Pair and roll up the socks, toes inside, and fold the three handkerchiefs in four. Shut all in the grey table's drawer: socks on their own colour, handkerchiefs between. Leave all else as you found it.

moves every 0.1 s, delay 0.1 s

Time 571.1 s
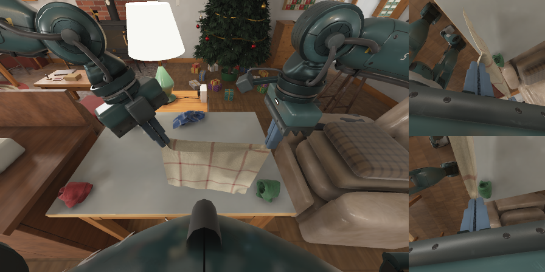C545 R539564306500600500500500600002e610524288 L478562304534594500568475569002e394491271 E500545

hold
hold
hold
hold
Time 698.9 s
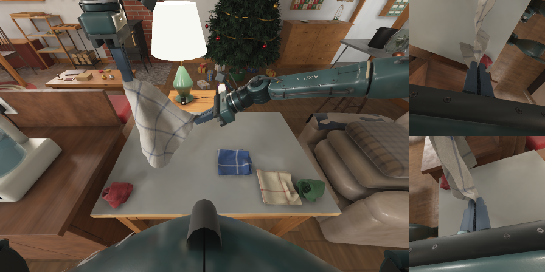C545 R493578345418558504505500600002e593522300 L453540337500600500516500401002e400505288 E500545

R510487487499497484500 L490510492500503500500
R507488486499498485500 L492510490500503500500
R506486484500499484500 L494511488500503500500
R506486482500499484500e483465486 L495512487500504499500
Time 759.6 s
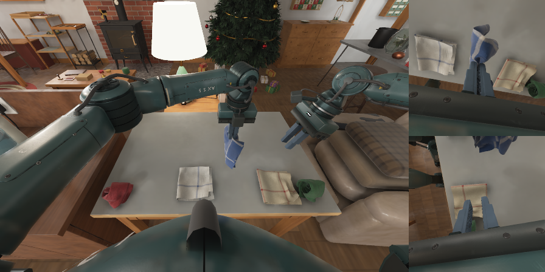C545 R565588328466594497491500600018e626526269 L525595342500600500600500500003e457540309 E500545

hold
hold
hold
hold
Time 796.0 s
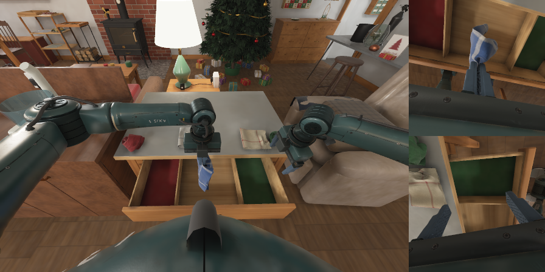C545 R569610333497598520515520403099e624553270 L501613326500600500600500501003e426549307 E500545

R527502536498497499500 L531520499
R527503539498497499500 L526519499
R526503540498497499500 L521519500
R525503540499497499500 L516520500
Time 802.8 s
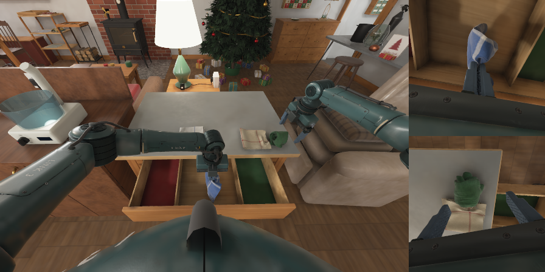C545 R593613369497599513525514404099e609554289 L509638326502600500600498501003e439563306 E500545

L520494500
L520498500
L519501501
L519503500
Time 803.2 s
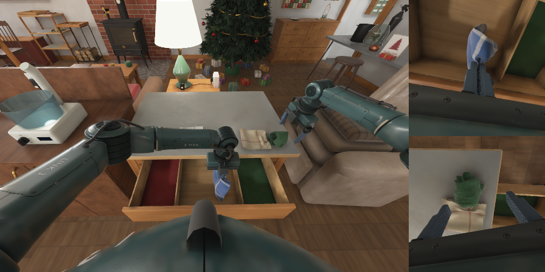C545 R593613369497599513525514404099e609554289 L518635326500600500600500501003e447563306 E500545

L519503500
L515503500
L510504500
L505507500
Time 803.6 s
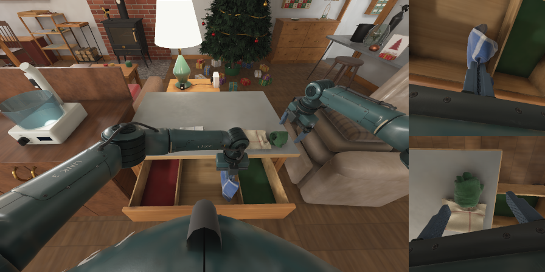C545 R593613370496599513525514404099e609554289 L526637326500600500600500501003e457564304 E500545

L501509500
L500509500
L500508500
L500505500
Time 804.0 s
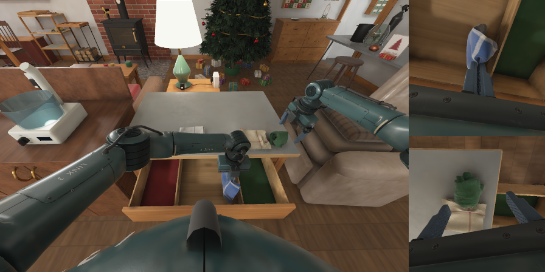C545 R593613369496599513525514404099e609554289 L527640326500600500600500501003e458565304 E500545

hold
hold
L500500500
hold
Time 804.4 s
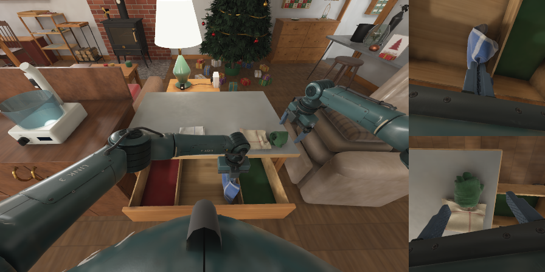C545 R593613369496599513525514404099e609554289 L527641326500600500600500501003e458566303 E500545

hold
hold
hold
hold
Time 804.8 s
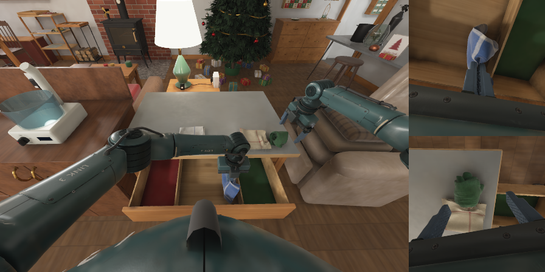C545 R593613369496599513525514404099e609554289 L527641326500600500600500501003e458566303 E500545

hold
hold
hold
hold
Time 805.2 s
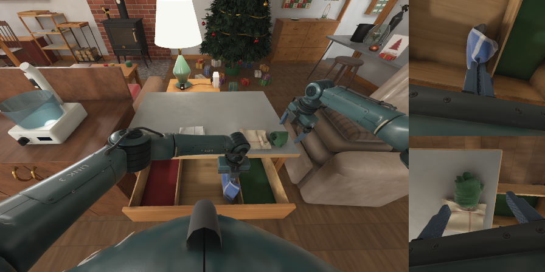C545 R593613369496599513525514404099e609554289 L527641326500600500600500501003e458566303 E500545

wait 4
L497504500
L494508500
L492511500500500499500
L491512500500500498500
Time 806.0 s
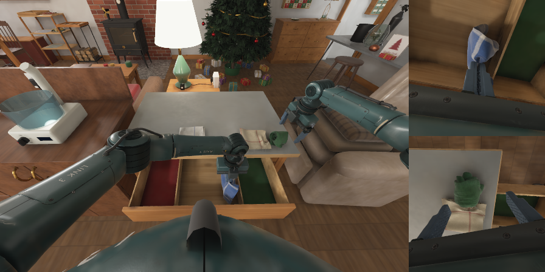C545 R593613369496599513525514404099e609554289 L525643326500600500600500501003e457567303 E500545

L486514500500500498500
L483515500500500497500
L480516499500500495500
L479515500500500495500
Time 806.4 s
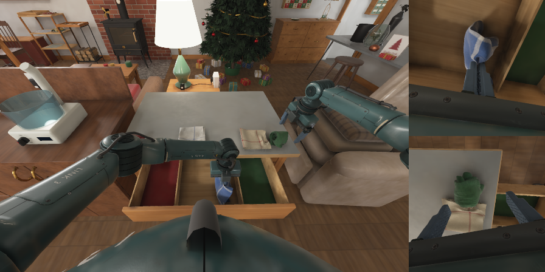C545 R593613369496599513525514404099e609554289 L520649326504600500600496501003e451570303 E500545

L479514500500500495500
L481513500500500495500
L482512500500500495500
L483512499500500495500
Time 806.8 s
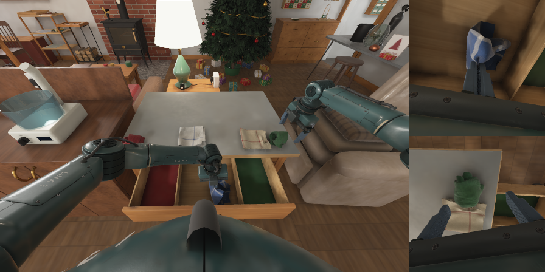C545 R593613369496599513525514404099e609554289 L510656326513599500599487501003e437574301 E500545

L483511500500500495500
L484510500500500496500
L484510500500500496500
L485510500500500496500
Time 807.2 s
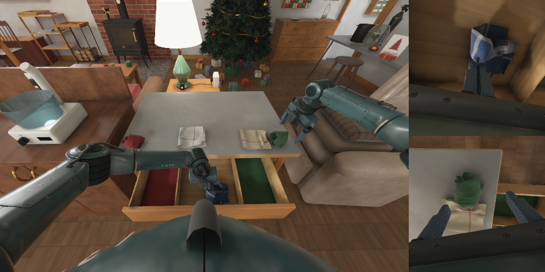C545 R593613369496599513525514404099e609554289 L504660326519598500598481501003e430576299 E500545

L485509500501500497500
L485508499500500497500
L486508499500500497500
L486507500
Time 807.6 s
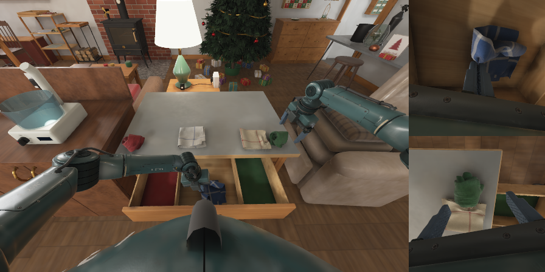C545 R593613369496599513525514404099e609554289 L497664325524597500597476501003e423577296 E500545

L485508500500500498500
L486507500
L487506500500500499500e491498497
L490504500500500499500
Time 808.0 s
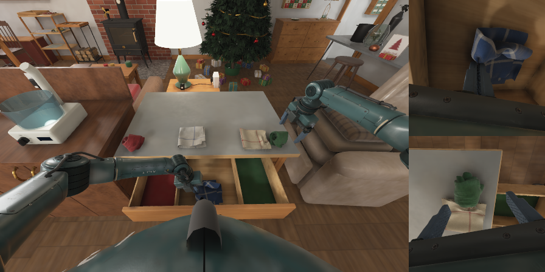C545 R593613369496599513525514404099e609554289 L491667326527596500596473501003e418578294 E500545

L493503500
L498501500
hold
hold
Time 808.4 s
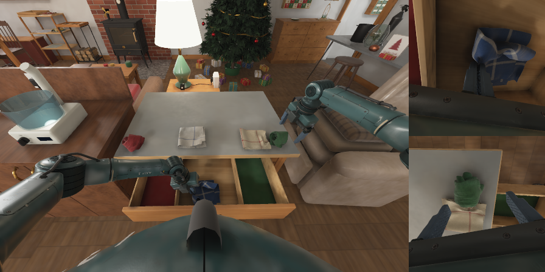C545 R593613369496599513525514404099e609554289 L488669325527596500596473501003e416578293 E500545

hold
L498503500500500502500
L496505500500500505500
L495506500500500506500
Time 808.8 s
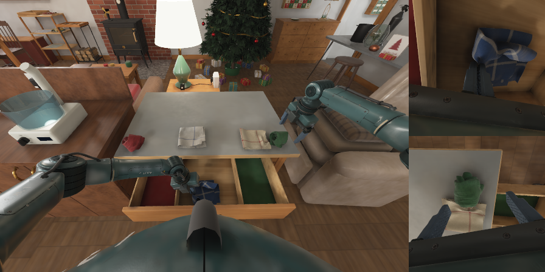C545 R593613369496599513525514404099e609554289 L488669325525597500597475501003e417578293 E500545

L495506500500500506500
hold
hold
hold
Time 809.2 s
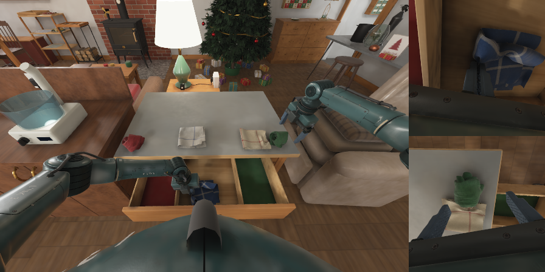C545 R593613370496599513525514404099e609554289 L486671325519598500598481501003e419578294 E500545

hold
L500500500500500502540
L500499500500500504540
L501499500500500504538
L501498500500500505500
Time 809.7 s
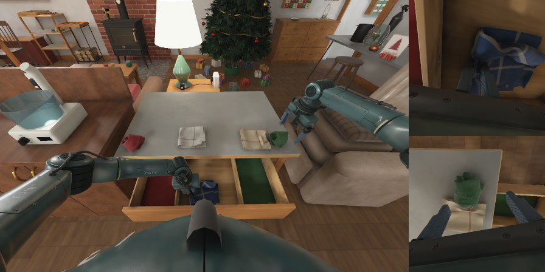C545 R593613369496599513525514404099e609554289 L486671326515599500599485501019e421578295 E500545

L502495500500500505500
L503491500500500505500
L504487500500500504500
L504484500500500504500
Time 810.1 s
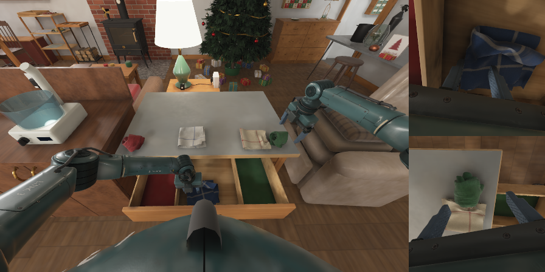C545 R593613369496599513525514404099e609554289 L487668325508600500600492501044e423577297 E500545

L504485500500500504500
L503488500
L502494500499500501500
hold
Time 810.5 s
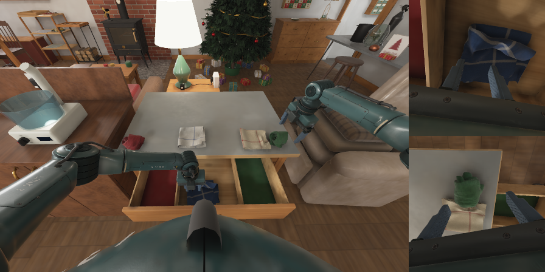C545 R593613369496599513525514404099e609554289 L489662325504600500600496501044e425574299 E500545

L500500500
hold
L500500500501501500464
L501500500500504501500
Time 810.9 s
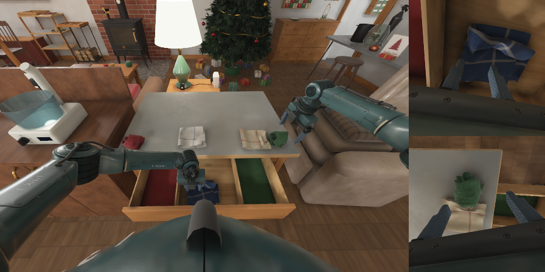C545 R593613369496599513525514404099e609554289 L489662325504600500600496501044e425573299 E500545

L502499500500508501500
L503498500500511500500
L504498500500514500500
L504499500500515501500
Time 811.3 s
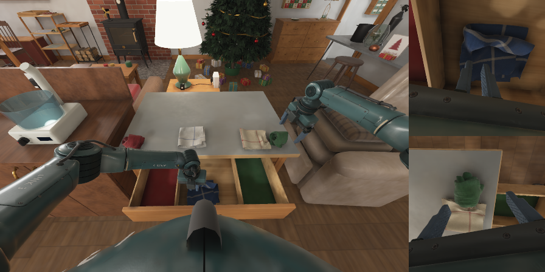C545 R593613370497599513525514404099e609554289 L490662326503600500599497485008e427573300 E500545

L504499500500516501500
L504498500500517501500
L504498500500517501500
L504498500500517501500
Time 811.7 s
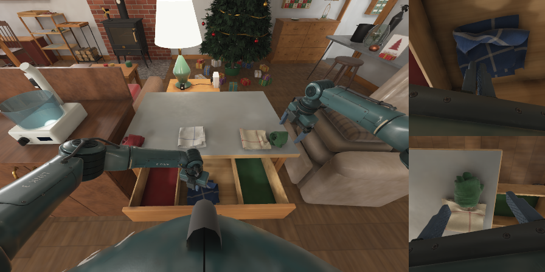C545 R593613369497599513525514404099e609554289 L491661325501600499593499464005e429572301 E500545

L504499501501517501500
L505499501501517500500
L505499500500517500500
L504500500500516501500
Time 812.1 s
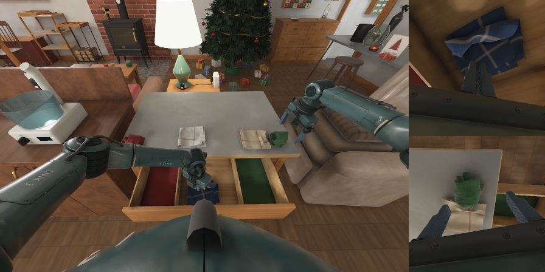C545 R593613369496599513525514404099e609554289 L493661326500600500581500441005e431571302 E500545

L504501500500515501500
L505501500500516500500
L505501500501517500500
L505501500501517500500
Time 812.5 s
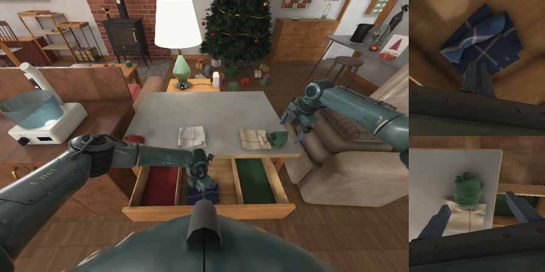C545 R593613369496599513525514404099e609554289 L495661326499600501561501421005e434570302 E500545

L505502499500518500500
L505502500500518501500
L506502500501517500500
L506502499501516500500e507497502
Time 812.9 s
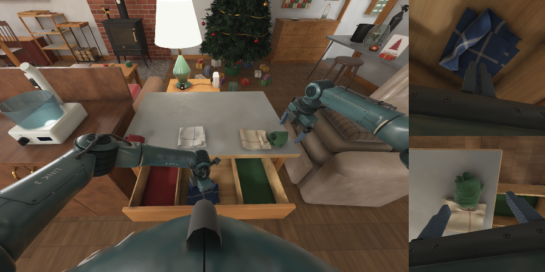C545 R593613369496599513525514404099e609554289 L498662326499600502541502409005e436570303 E500545

L505503499501516500500
L505502500501515500500
L504502500500514500500
L503502500500512500500
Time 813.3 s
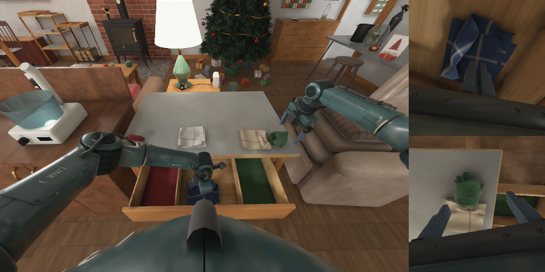C545 R593613370496599513525514404099e609554289 L500663325500600503519503402005e439569303 E500545

L503502500500510500500
L503501500500509500500
L502501500500507500500
hold
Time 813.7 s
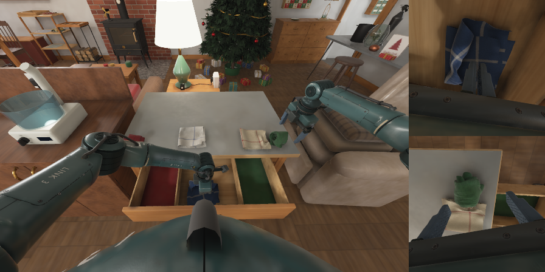C545 R593613369496599513525514404099e609554289 L501664325500600503502503400005e440569303 E500545

L501500500500501500500
hold
hold
L500505500
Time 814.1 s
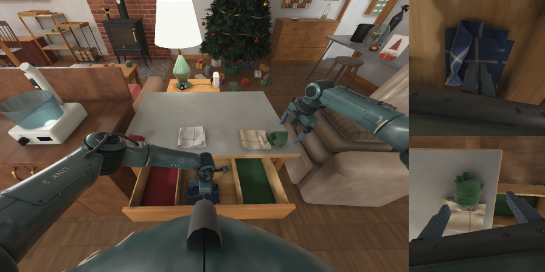C545 R593613369496599513525514404099e609554289 L501664325500600503501503400005e440569303 E500545

L499510500
L499513499
L500513499
L500511500
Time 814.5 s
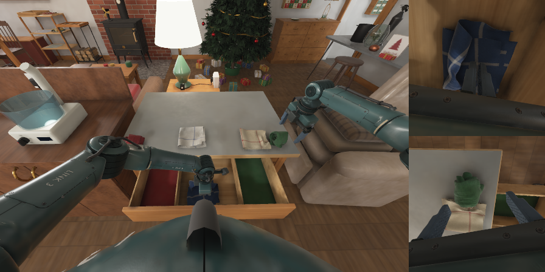C545 R593613369496599513525514404099e609554289 L501668325500600503502503400005e442571302 E500545

L500509500
L500507500
L500506500
L500505500
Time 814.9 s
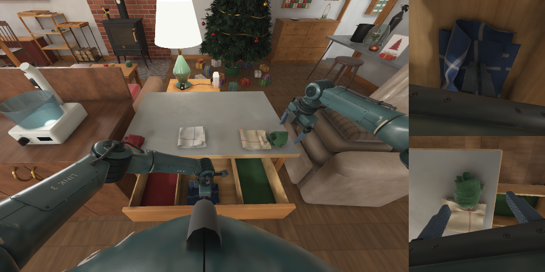C545 R593613369496599513525514404099e609554289 L501672325500600503502503400005e443574301 E500545

L500505500
hold
hold
hold
